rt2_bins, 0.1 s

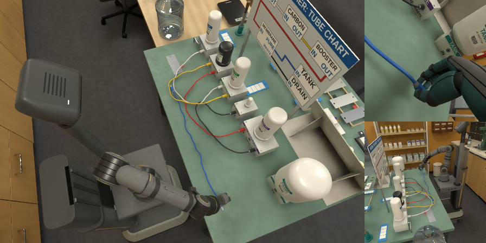R 333 -188 59, -1 -14 -99, 100 5 -1, 9, tips 13 30 103, 20 52 105, 5 52 104. Base. Camera 162 -207 1043, 14 39 -91, 94 -34 0

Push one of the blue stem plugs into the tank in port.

0 135 121 128 126 143 146 255 128 129 127 128 128 128 128 128 128 128 128 128
